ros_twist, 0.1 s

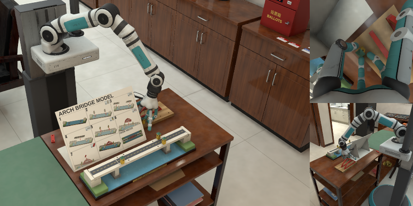R 551 265 47, -3 -27 -96, 10 96 -28, 32, tips 0 -24 147, 110 -35 132, 14 19 146, -14 19 146, -113 -36 129. Base. Camera 1838 -692 1310, -64 51 -58, 59 80 5

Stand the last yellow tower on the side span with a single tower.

twist: {linear: {x: 0.000, y: 0.000, z: 0.000}, angular: {x: 0.00, y: 0.00, z: 0.00}}
gripper: {position: 0.026}
thumb: {thumb_x: 0.000, thumb_y: 0.030, thumb_z: 0.000}
index: {index_x: 0.000, index_y: 0.000, index_z: 0.000}
middle: {middle_x: -0.020, middle_y: -0.030, middle_z: 0.000}
ring: {ring_x: 0.016, ring_y: -0.033, ring_z: 0.000}
little: {little_x: 0.000, little_y: 0.000, little_z: 0.000}
cmd_vel: {linear: {x: 0.000, y: 0.000}, angular: {z: 0.00}}
